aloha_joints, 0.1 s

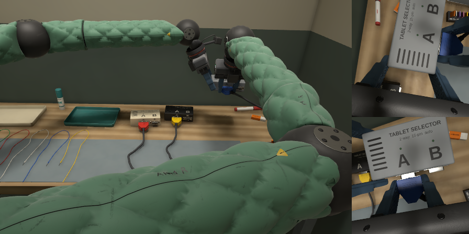R joints 86 36 -80 76 -98 73 7, 1020 -208 1035, 34 22 -92, 53 -84 0, 39. L joints 91 10 -88 58 -85 62 -13, 1040 -136 1035, 26 -42 -87, -86 -51 -1, 70. Torso joints 655. Camera 218 -527 1399, 72 48 -50, 57 -82 3
[1.583, 0.174, -1.540, 1.013, -1.489, 1.089, -0.222, 0.64, 1.509, 0.637, -1.399, 1.329, -1.707, 1.272, 0.123, 0.35, 0.655]

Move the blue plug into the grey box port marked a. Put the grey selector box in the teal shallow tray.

[1.578, 0.173, -1.528, 1.015, -1.471, 1.095, -0.257, 0.54, 1.507, 0.641, -1.398, 1.338, -1.715, 1.261, 0.137, 0.00, 0.655]
